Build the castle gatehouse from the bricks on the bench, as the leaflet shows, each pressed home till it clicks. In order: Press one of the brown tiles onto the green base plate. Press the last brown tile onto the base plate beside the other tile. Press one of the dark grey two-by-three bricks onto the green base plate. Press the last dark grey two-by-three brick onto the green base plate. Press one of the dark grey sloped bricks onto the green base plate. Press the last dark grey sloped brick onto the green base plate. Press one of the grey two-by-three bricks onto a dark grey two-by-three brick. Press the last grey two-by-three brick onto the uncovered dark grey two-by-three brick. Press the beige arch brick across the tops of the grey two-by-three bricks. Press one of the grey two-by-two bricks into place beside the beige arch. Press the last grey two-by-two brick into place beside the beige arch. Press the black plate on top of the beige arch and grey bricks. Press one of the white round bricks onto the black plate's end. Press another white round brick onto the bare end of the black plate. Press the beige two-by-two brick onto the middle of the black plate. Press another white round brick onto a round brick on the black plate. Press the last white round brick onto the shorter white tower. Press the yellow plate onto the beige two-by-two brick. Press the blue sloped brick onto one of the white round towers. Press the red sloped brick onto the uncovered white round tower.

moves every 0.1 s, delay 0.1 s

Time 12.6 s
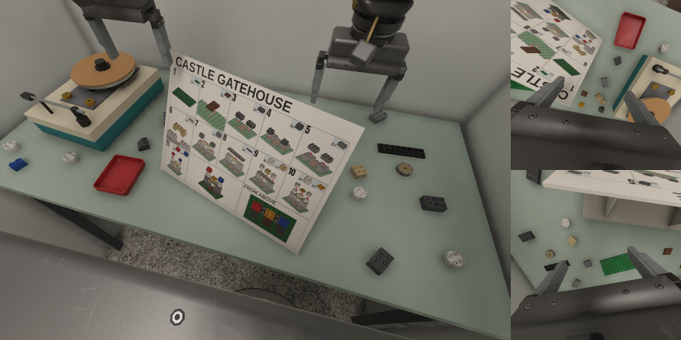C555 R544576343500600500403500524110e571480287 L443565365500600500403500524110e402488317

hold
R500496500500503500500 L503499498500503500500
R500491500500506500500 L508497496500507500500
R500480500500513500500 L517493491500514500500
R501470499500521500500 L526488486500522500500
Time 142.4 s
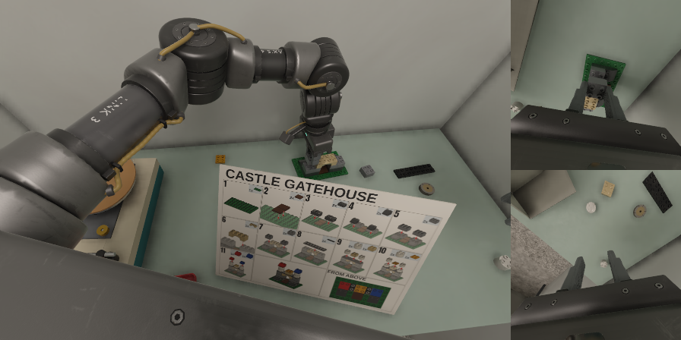C555 R623605298500600500541500591043e650521246 L542637356514599503478500598030e476553340

L500513500
L501508500
L500504501
hold
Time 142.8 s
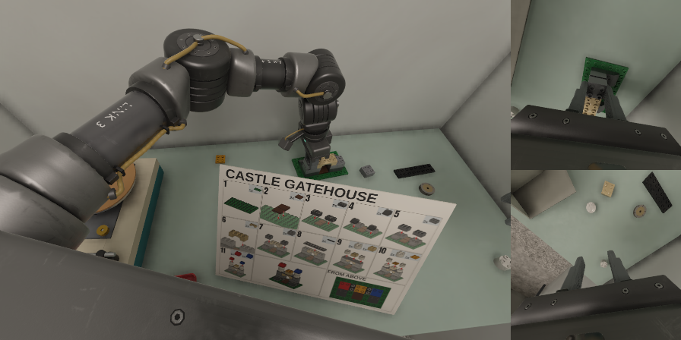C555 R623605298500600500541500591043e650521246 L542641356514599503478500598030e476555339

L499501500
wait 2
L500503500500499500500
L500505500
L500507500
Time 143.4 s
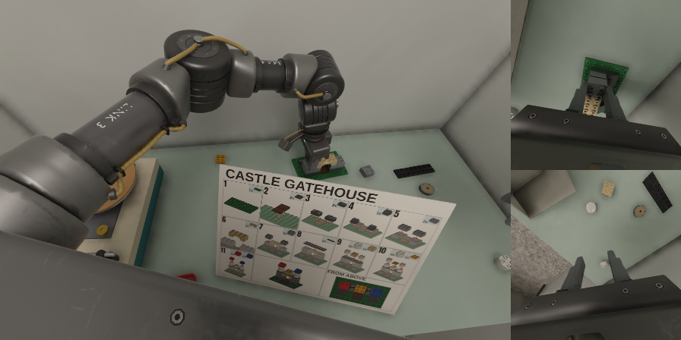C555 R623605298500600500541500591043e650521246 L542641356514599503478500598030e476556340

L500509500
hold
hold
L500503500
L500500500500500500512
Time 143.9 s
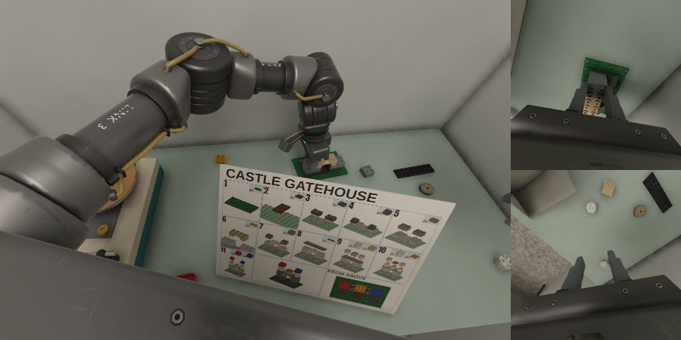C555 R623605298500600500541500591043e651521246 L542642356514599503478500598030e476556340

hold
hold
hold
L499499499
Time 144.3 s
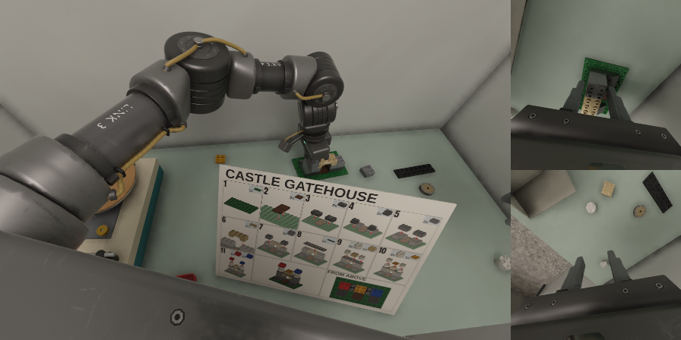C555 R623605298500600500541500591043e650521246 L542642356514599503478500598042e476556339

hold
hold
hold
R496504506500502500500 L500495500
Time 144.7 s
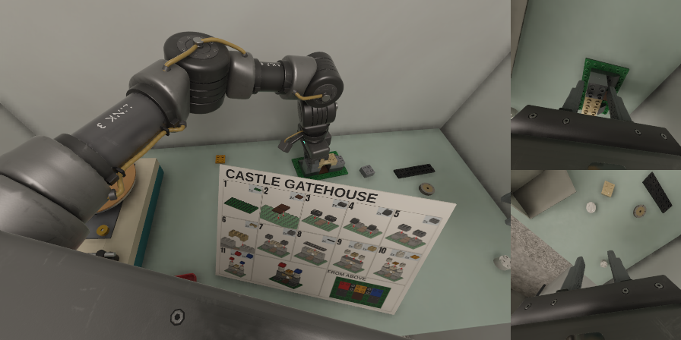C555 R623605298500600500541500591043e650521246 L542642356514599503478500598042e476556339

R492509513500506500503 L500488500
R485516525500510500500 L496480501
R479522534500514500500 L491474502500501501500e493475505
R474527541500517500500 L479471503499502502500e483464507
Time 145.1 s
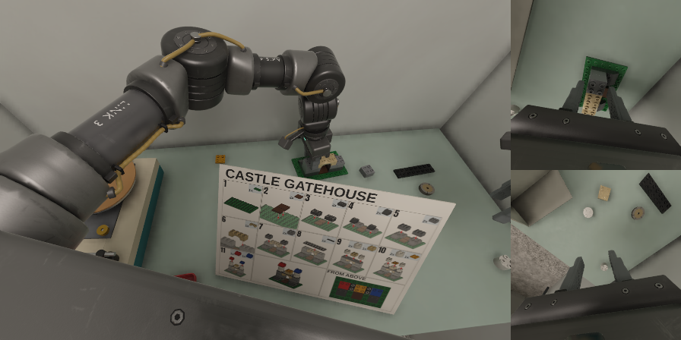C555 R619609304500600500549500587046e647522257 L541637356514599503478500598042e474551341

R472529544500519500503 L466473503499503503500e473464509
R472530544500519500500 L455475503499503503500e465472510
R472529545501519500500 L450476504499503504500e460470509
R472530545501519500500 L448478505499503504500e461471506
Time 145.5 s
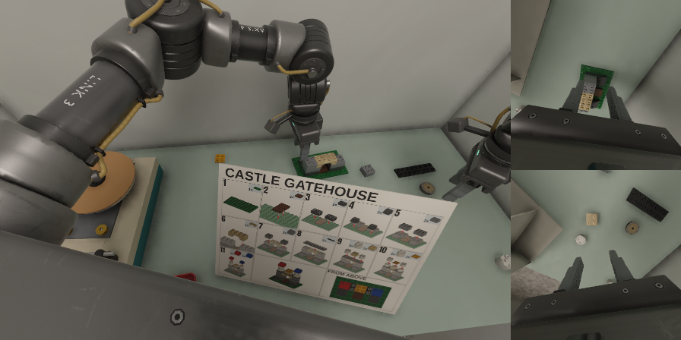C555 R609620321500600499569501572049e637527277 L528626357510599502482499598042e461538344

R473529546501519500504 L448478505499504504500
R473530545501519500500 L449479504499504504500
R473530545501520500500 L448478504499504504500e462472499
R473529544501519500500 L450479505499503504500e465470496
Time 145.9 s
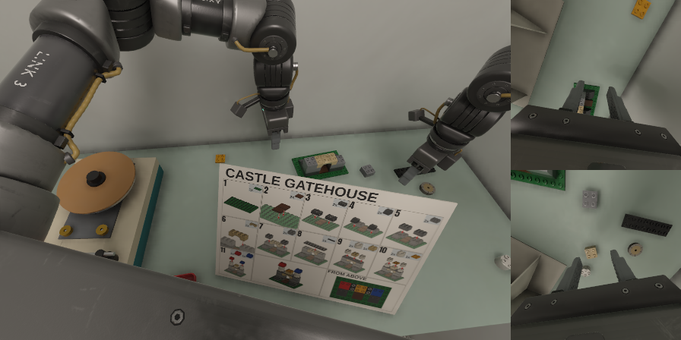C555 R599632339500600499585501552053e624536294 L507617359505600501486499599042e445528346

R475528541501517500503 L453480504499503504500e468475495
R481526532501514499500 L464485503499502503500
R487523523501510499500 L476489502499502502500
R494517512 L489495501
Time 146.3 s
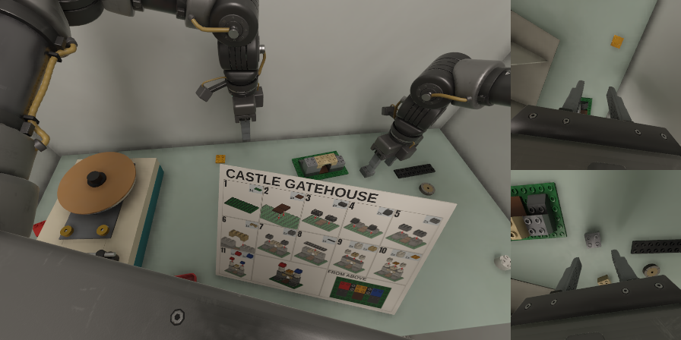C555 R590643353500600500595500533056e611546304 L491611361501600500490500599042e435521344

R498511505500502500500
R501505501 L500499499500500501500
hold
hold
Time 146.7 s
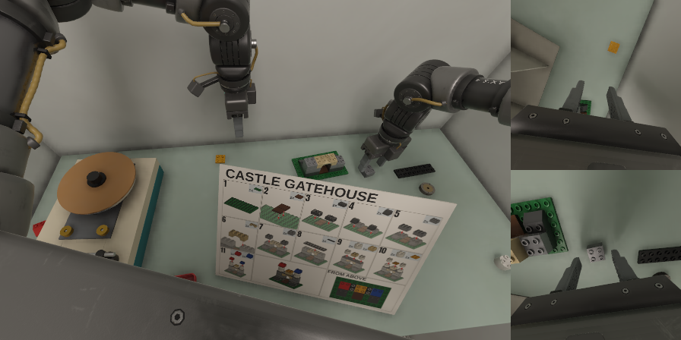C555 R589647356500600499595500530056e608549305 L489610361500600500491500600042e434520344

hold
hold
R500503499
R500506499
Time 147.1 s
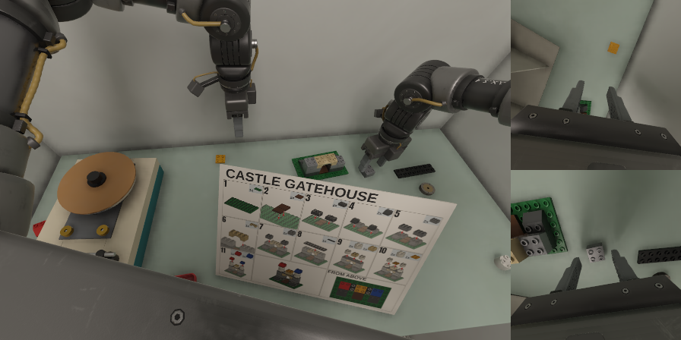C555 R589647356500600500595500530056e609549305 L489610361500600500491500600042e434520344

R500511499
R501514500
R501513500
R501509500
